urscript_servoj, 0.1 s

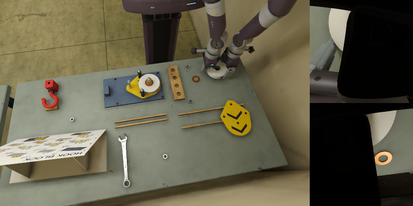R joints -57 60 40 56 0 25 -25, 295 169 29, -1 -2 -100, 99 -13 -1, 0. L joints 19 59 28 108 1 -16 -118, 311 277 30, 1 1 -100, -99 14 -1, 94. Torso joints 896. Base. Camera 792 -180 816, -39 6 -92, 15 99 0
servoj([-0.9918, 1.0437, 0.7057, 0.9707, -0.0065, 0.4385, -0.4378]) # right
rq_move(255) # right
servoj([0.3302, 1.0282, 0.4853, 1.8871, 0.0247, -0.2761, -2.0658]) # left
rq_move(0) # left
set_torso([0.896])
set_base([0.000, 0.000, 0.0000])

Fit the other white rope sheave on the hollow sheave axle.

servoj([-0.9790, 1.0051, 0.7285, 1.0011, 0.0031, 0.4056, -0.4618]) # right
servoj([0.2835, 1.0123, 0.4914, 1.9050, -0.0130, -0.2743, -1.9776]) # left
